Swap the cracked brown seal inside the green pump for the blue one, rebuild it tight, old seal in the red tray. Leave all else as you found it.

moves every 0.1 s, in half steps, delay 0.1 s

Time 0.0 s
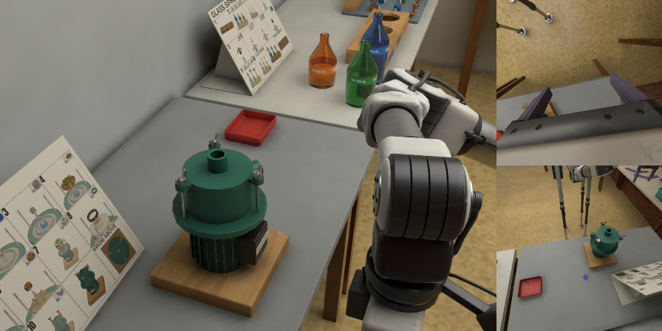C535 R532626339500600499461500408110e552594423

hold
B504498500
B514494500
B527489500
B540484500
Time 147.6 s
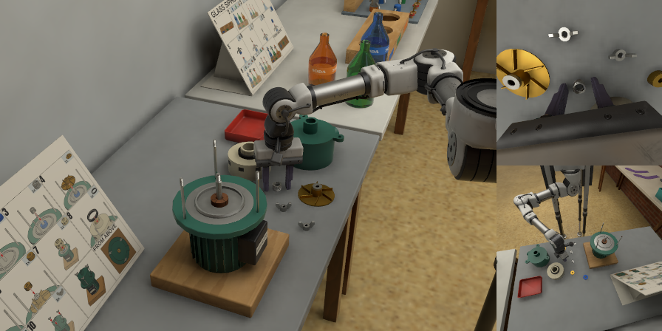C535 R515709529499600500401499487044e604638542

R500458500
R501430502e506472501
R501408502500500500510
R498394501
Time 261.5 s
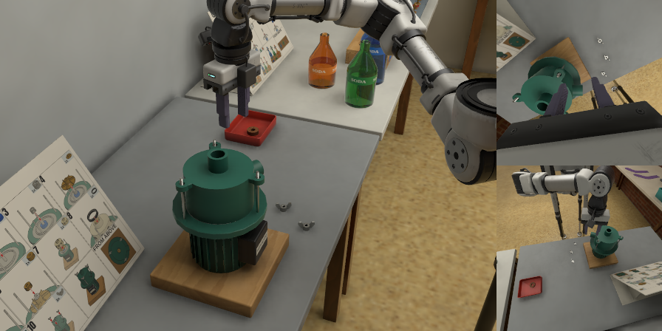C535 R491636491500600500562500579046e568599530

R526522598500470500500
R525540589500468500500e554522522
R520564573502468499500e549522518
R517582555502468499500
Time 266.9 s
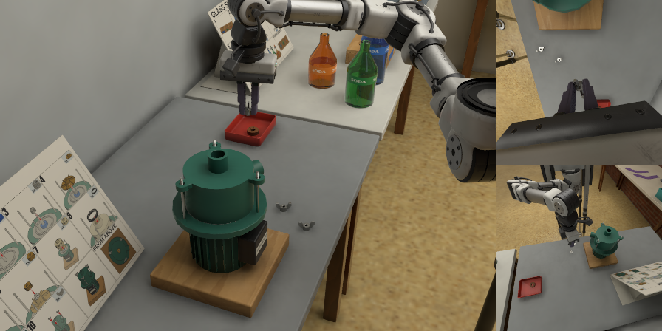C535 R497645514499600500401499511014e582608537

R464456422500420500500e442468473
R459476409500426500500
R455490404500434500500
R454498402500440500500
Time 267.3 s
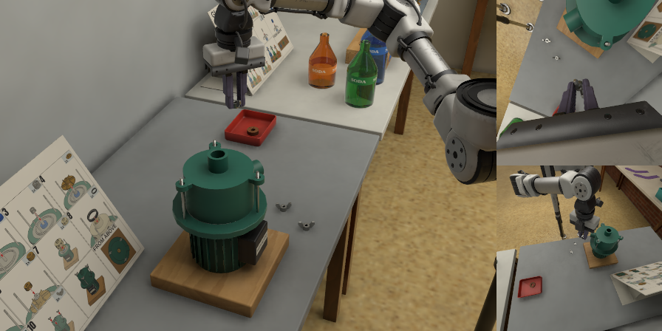C535 R490635498500600499411499454014e570602532

R454500402500442500500
R454502402500442500500
R454502402500442500500
R455500401498440501500
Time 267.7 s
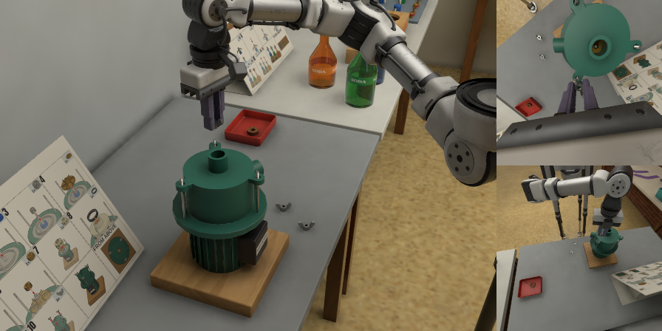C535 R480634478500600499440500420014e553602524

R455500401498442501500
R459506409500446500500
R464514422500454500500
R477526452500472500500
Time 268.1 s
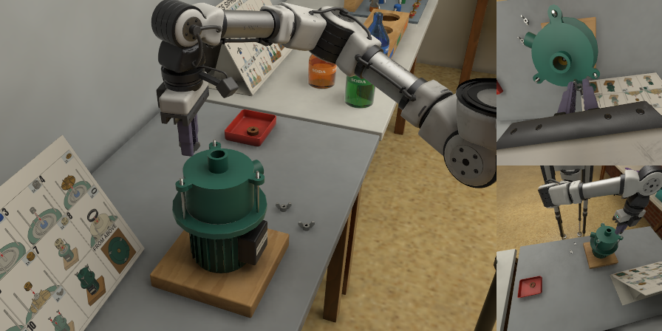C535 R471635457501600499479499402014e537604511

R491532482500488503500
R499522498
hold
hold
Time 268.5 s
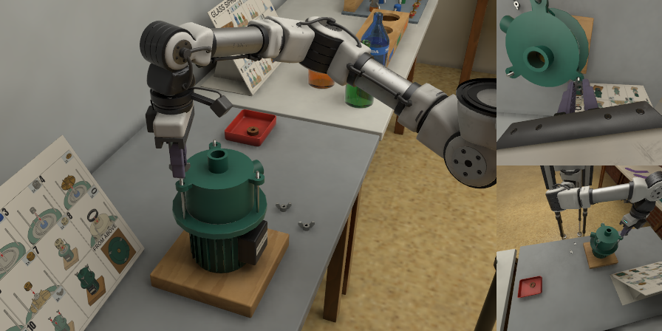C535 R468640451500600499492499400014e533607508

hold
R500508500
R499514498500498500500
R497514500500486500500
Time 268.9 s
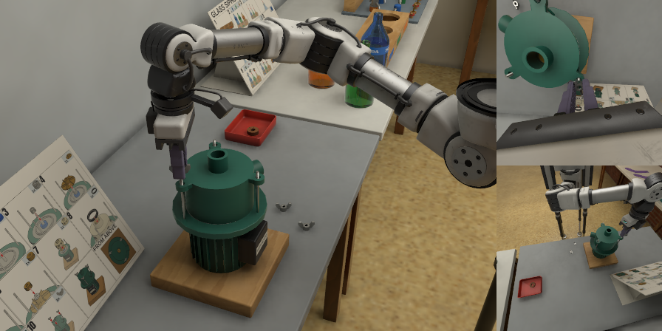C535 R468641451500600499492499400014e533607508

R500508500500470500500e503492500
R500506500500464500500e507480500
R500506500500462500500
R500506500499462498500
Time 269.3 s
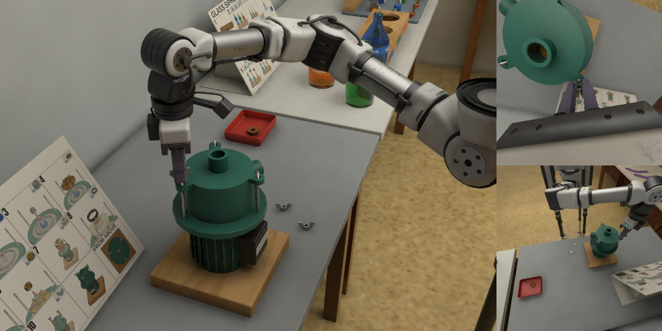C535 R467643451500600499513499401014e534606509

R500506500499462498500
R500504500500464500500
R499506498501466502500
R500508500502478499500
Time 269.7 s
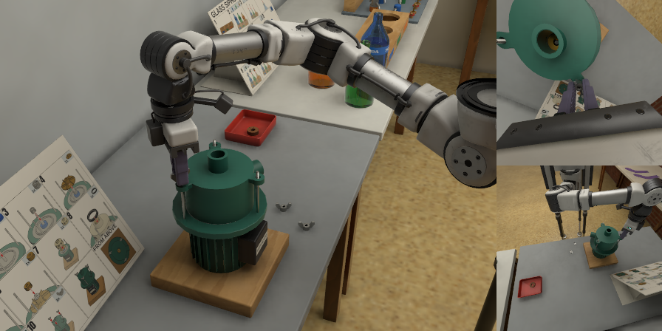C535 R467644451501600499540499408014e533608509

R500508500500492500500
hold
R499506498
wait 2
R499506498500546500500
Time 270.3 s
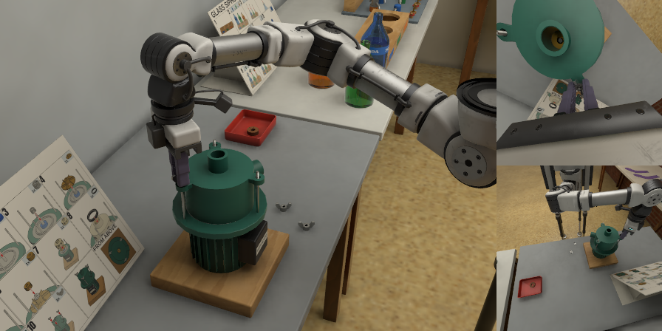C535 R467645451501600499545499411014e533608509

R499506498500592500500
R500506500500612500500
R502506499500614500500
R502506499498616501500e513472500
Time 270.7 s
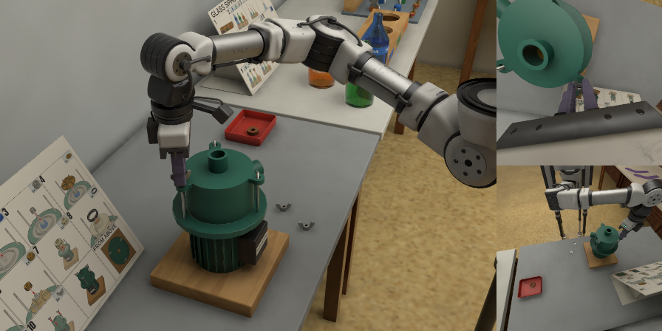C535 R467645451500600499495499400014e534606509

R502506499498616501500
R502506499500616500500
R502506499500616500500
R500506497500616500500e502494499
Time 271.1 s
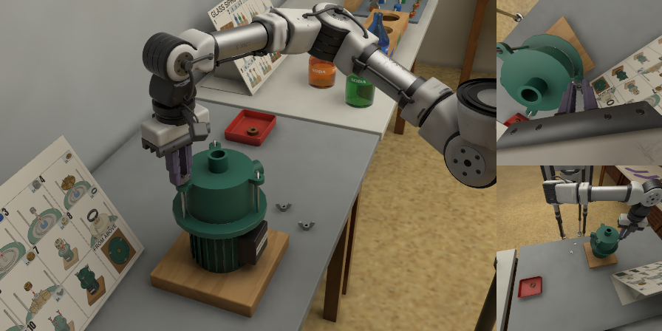C535 R467645451499600499422499437014e536600508

R500506497500608500500
R500506497498568501500
R500506497498528501500
hold
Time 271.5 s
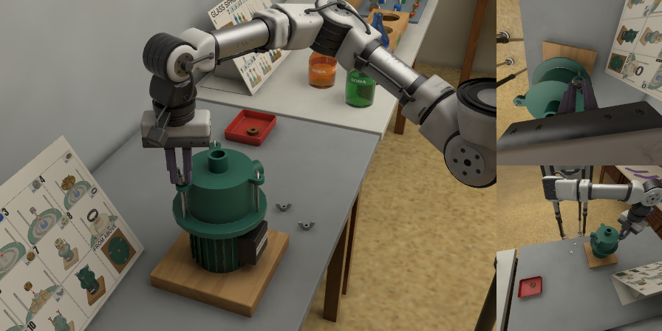C535 R467645451499600500400499502014e537597508

hold
R500506497500500500530
hold
hold
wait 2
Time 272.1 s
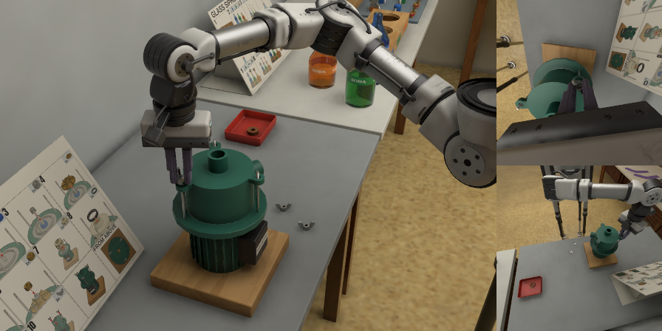C535 R467645451499600500400499504019e537597508

hold
R498498501
R494496502
R490494497
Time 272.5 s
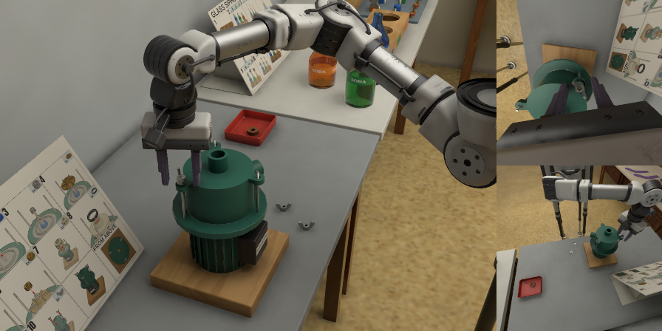C535 R467646451499600500400499504044e537597508

R487496482
R483500468
R475500466
R467500480
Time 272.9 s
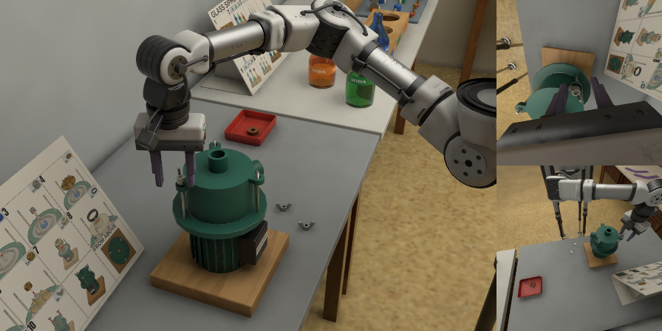C535 R465645447499600500400499505044e534597504

R463502498
R464502512
R472502529
R484502542
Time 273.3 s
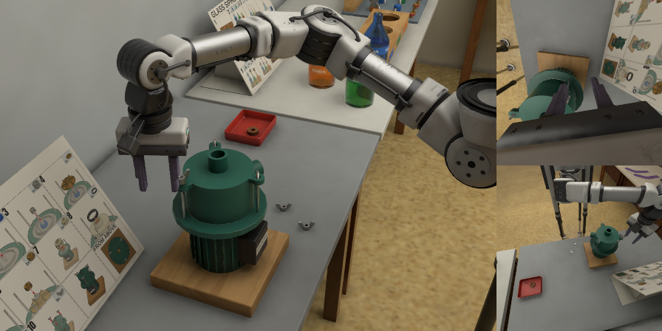C535 R458645446499600500400499504044e530599499

R499500548500500500500
R511500547
R525500536
R536500521
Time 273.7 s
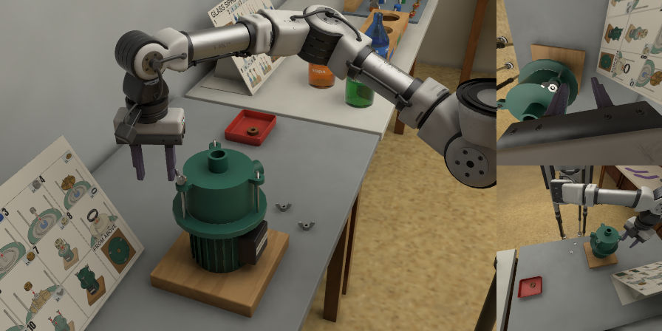C535 R456645455499600499400499505044e532599503

R538500501
R536500488
R528500471
R516500458
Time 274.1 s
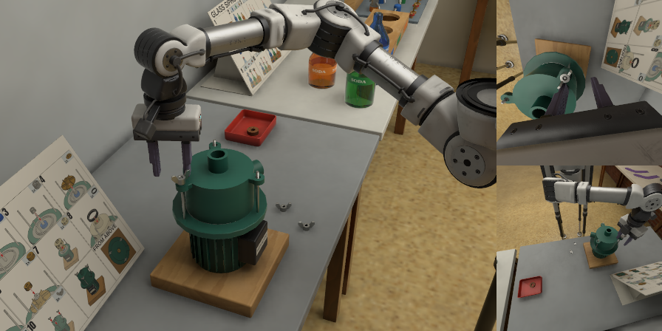C535 R464645456499600500400499505044e537598508

R501500452
R489500453
R475500464
R466500478
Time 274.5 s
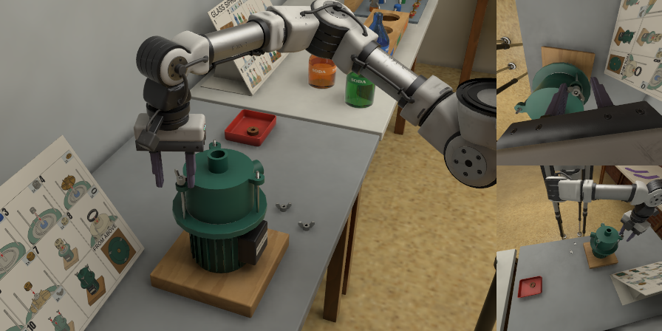C535 R465645447499600500400499504044e534598505

R463500498
R464502515
R471502532
R483502543
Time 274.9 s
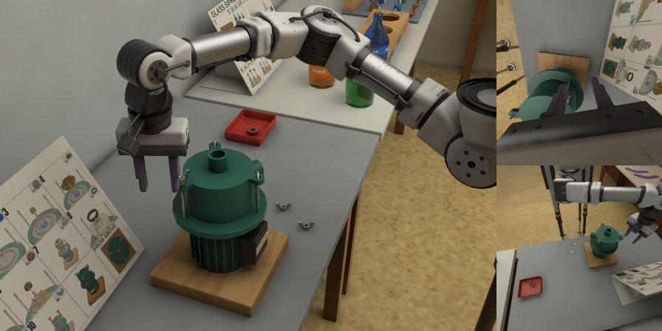C535 R458645446500600500400500504044e530599499

R498500547
R512500546
R526500535
R534500519
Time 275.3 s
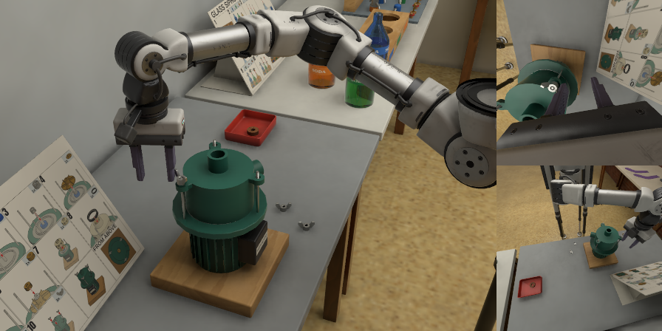C535 R456645455499600499400499505044e532600503

R537500502
R536500488
R528500471
R517498457
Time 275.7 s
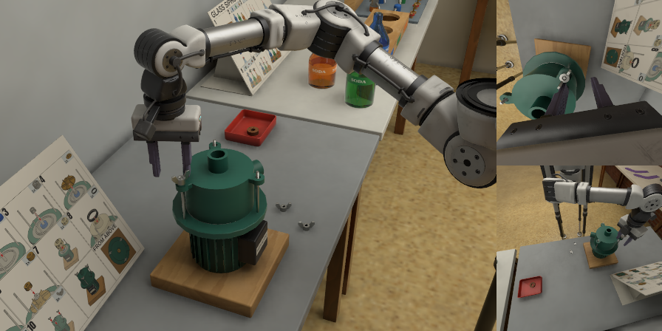C535 R464645456499600500400499505044e537598509

R503500450
R489500453
R474500465
R464500479
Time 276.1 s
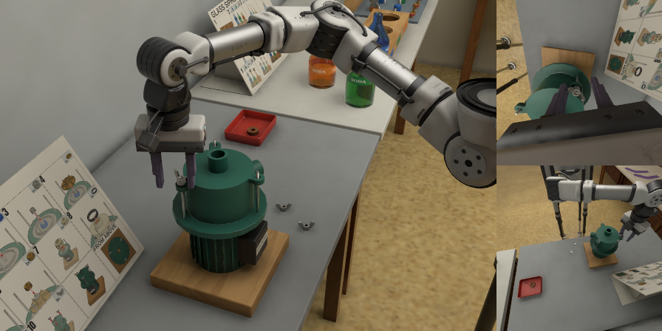C535 R465645447499600500400499504044e534598505

R463502498
R465502514
R473502530
R483500543
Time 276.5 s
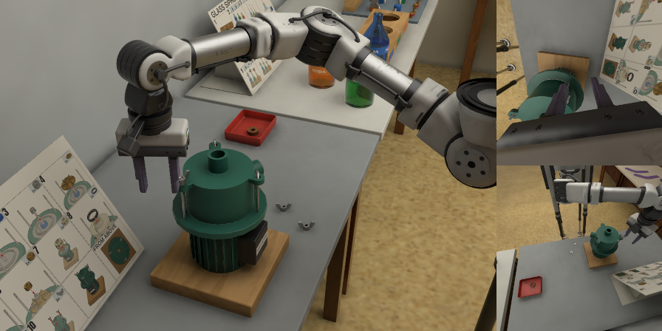C535 R458645446500600500400500504044e530599499

R499500548
R512500546
R525500534
R533500520
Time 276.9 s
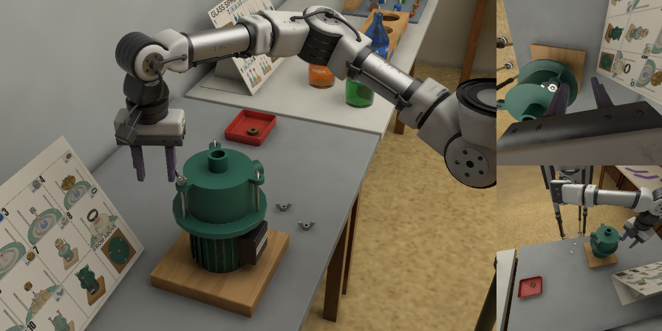C535 R457646455499600499400499505044e532600504

R537500502
R536500488
R530500470
R517498457
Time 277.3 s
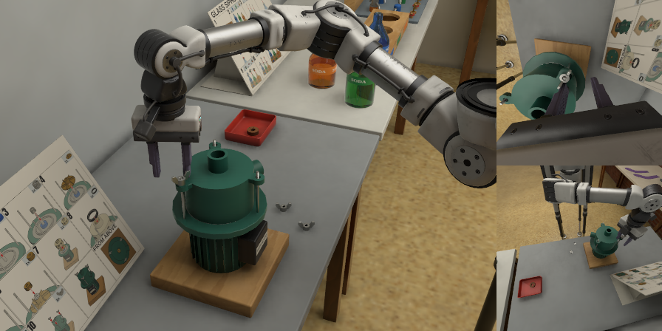C535 R464646456499600500400499505044e537599509

R501500452
R488500454
R475500464
R466500478
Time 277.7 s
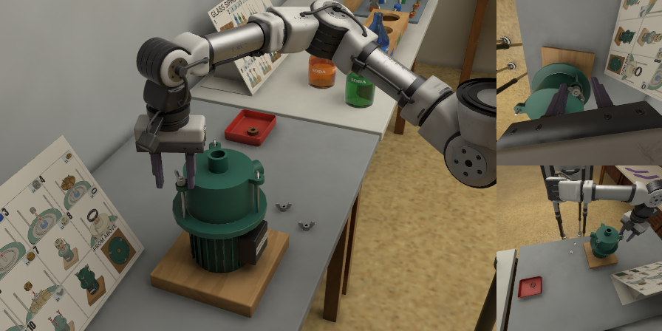C535 R465646447499600500400499504044e534598505

R462502499
R464502515
R473502530
R484500542
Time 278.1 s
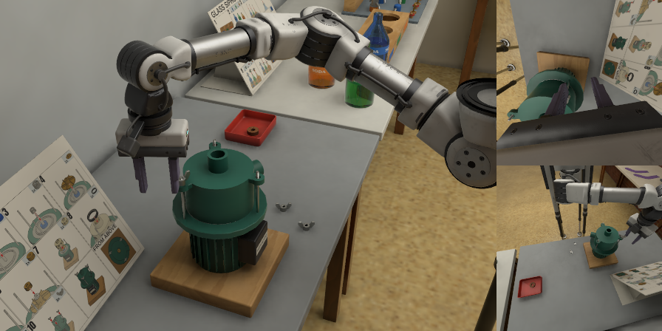C535 R458646446500600499400500504044e530599500

R499500548
R511500547
R516500541
R518498531
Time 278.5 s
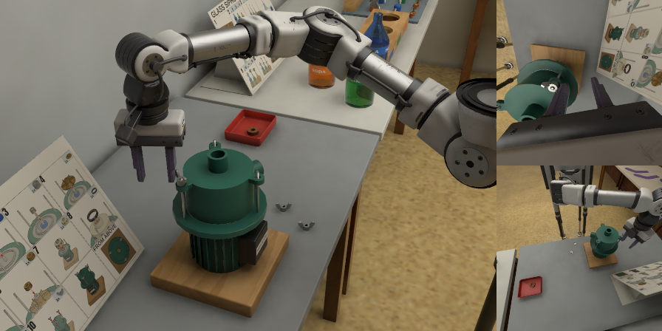C535 R457646455499600499400499505044e532600504

R532498523
R546500511
R547500482
R535500456
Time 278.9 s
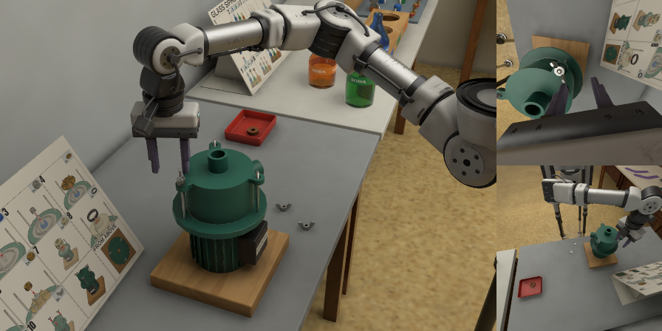C535 R463646460499600500400499505044e538599510

R517502452
R502502463
R498502481
hold
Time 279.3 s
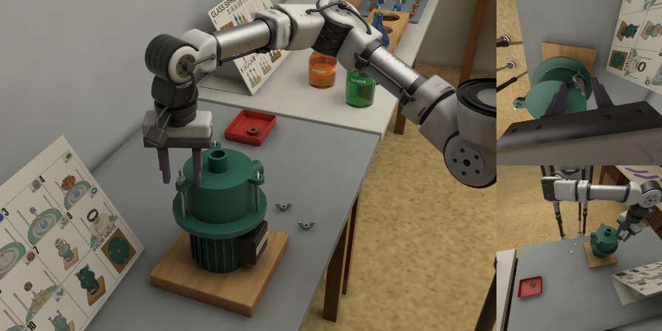C535 R468646451499600500400499504044e538598509

R499500498
hold
R500500500500500500495
hold
hold
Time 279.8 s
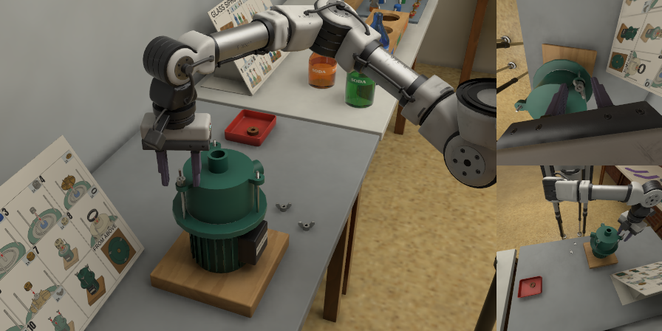C535 R467646451499600500400499504044e537598508

hold
R500500500500500500495
hold
R500500500500500500495
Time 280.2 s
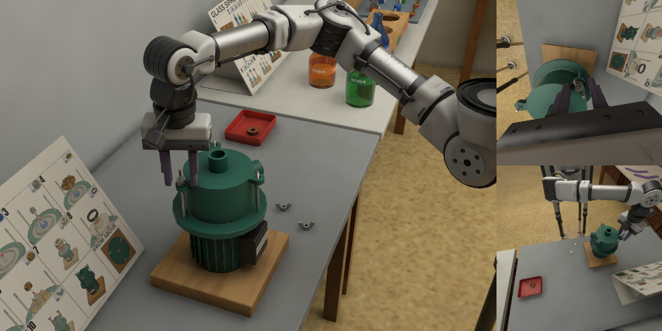C535 R467646451499600500400499505034e537598508

hold
R500500500500500500495
hold
R500500500500500500495
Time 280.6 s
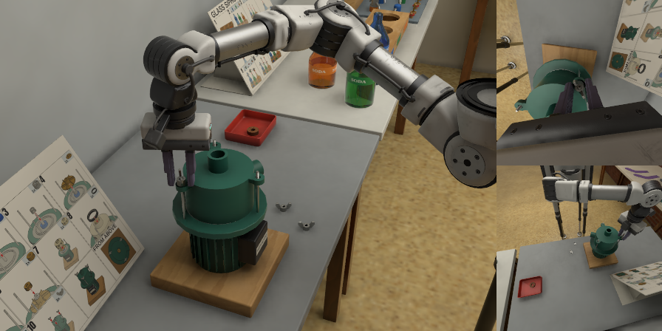C535 R467646451499600500400499505024e537598508

hold
R500500500500500500495
hold
R500500500500500500495
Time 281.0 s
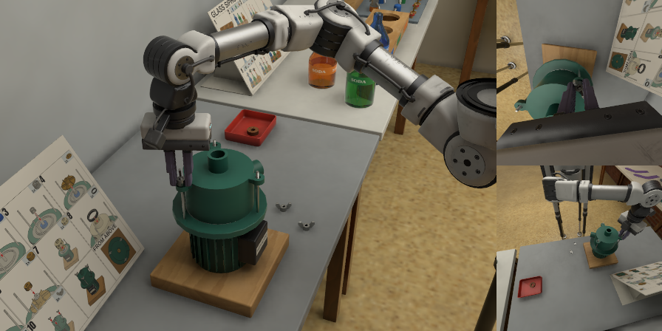C535 R467646451499600500400499505015e537598508

hold
R500500500500508500495
R500500500500546500500e497510502
R500500500498588501500
R500500500498608501500e500500500
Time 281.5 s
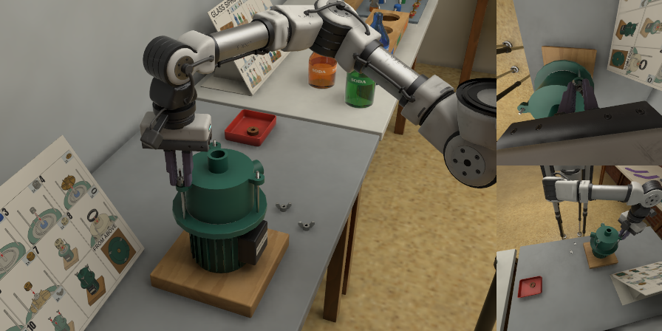C535 R467646451499600500402499518014e537598508

R500500500501614502500e498504501
R500500500501614502500
R500500500501614502500e499500498
R500500500500614500500
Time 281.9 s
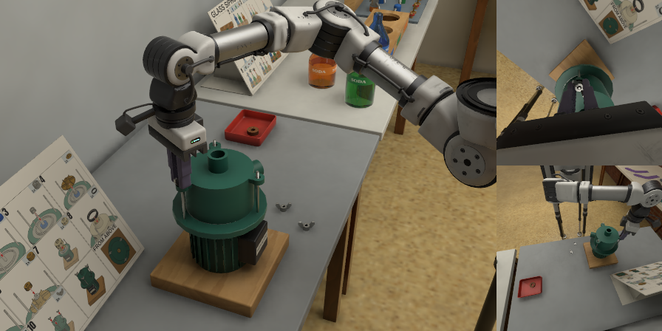C535 R467646451499600500446499584014e537598508

R500500500500614500500e497506500
R500500500501614502500e498506501
R500500500501606502500
R500500500500568500500
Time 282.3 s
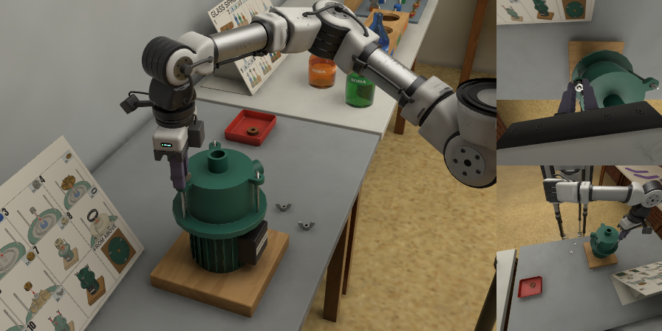C535 R467646451500600501526499596014e536599508

R500500500500526500500
hold
hold
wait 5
R500502500500528500500
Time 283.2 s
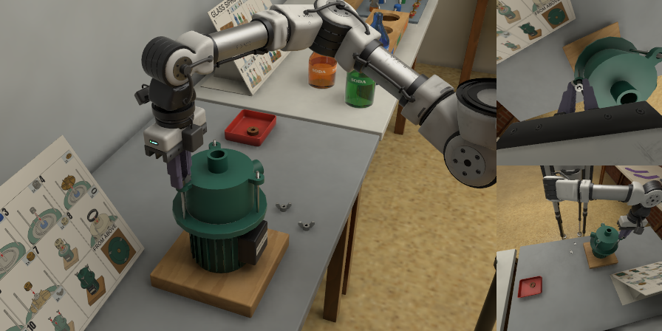C535 R467646451500600501553499585014e537597507

R499502498500552500500e494514502
R499502498500540500500
R499502498500516500500
hold
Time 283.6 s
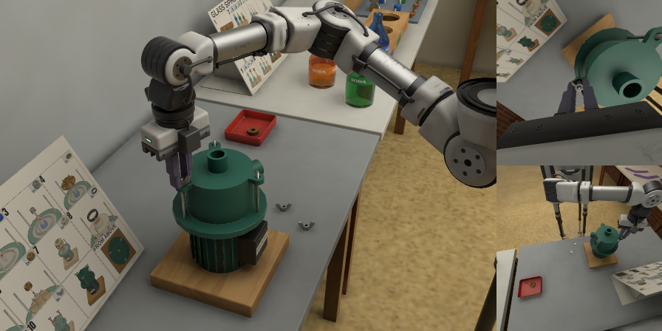C535 R467646451500600501571499570014e536599508

hold
R500502500500502500532
hold
hold
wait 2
